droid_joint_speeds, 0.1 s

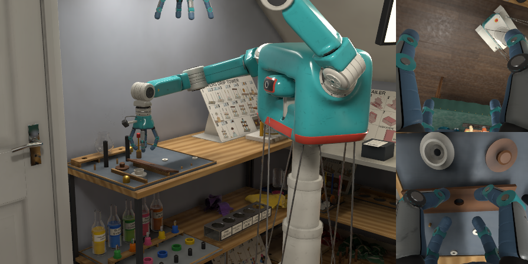R joints 59 45 -56 76 -107 88 -38, 537 -285 962, 0 0 -100, -25 -97 -1, 46, tips 0 -30 123, 30 0 123, 0 30 123, -30 0 123. L joints 138 35 -136 28 -26 115 -78, 503 240 1464, 0 0 -100, 0 -100 0, 126, tips 0 73 123, 73 0 123, 0 -73 123, -73 0 123. Torso joints 559. Base. Camera 842 1631 1493, -25 -94 -24, -97 26 0

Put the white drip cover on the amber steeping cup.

[0.07, -0.17, -0.05, -0.19, -0.03, -0.02, -0.01, 0.64, 0.000, 0.000, 0.000, 0.000, 0.000, 0.000, 0.000, 0.000, 0.000, 0.000, 0.000, 0.000, -0.09, -0.06, 0.00, -0.20, -0.01, 0.08, -0.07, 0.00, 0.000, 0.000, 0.000, 0.000, 0.000, 0.000, 0.000, 0.000, 0.000, 0.000, 0.000, 0.000, 0.000, 0.014, 0.002, -0.03]
